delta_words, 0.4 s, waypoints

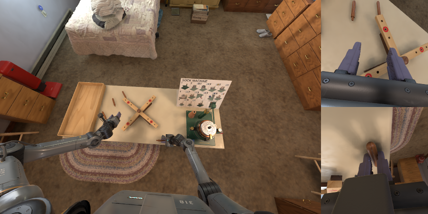R 22 993 67, -53 85 4, -6 1 -100, 14. L -348 807 245, -7 69 72, 93 -21 30, 52. Base. Camera 1013, 0 93 36, 100 0 0

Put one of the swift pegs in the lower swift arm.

R left 10 up 66 away 17 tipaway 13 ccw 16 tipleft 2 close 14 B500500500
